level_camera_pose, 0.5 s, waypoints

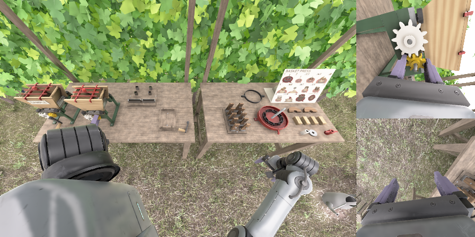R 465 681 76, 0 100 0, -54 0 84, 94. L -616 780 448, -1 0 100, 38 -92 0, 46. Base. Head 57 60. Camera 905, 0 87 50, 100 0 0
R616670269500600500446500584094 L346695362499500600538408500046 B500500500 E500500

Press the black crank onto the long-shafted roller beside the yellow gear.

L346695360500501600538407501061
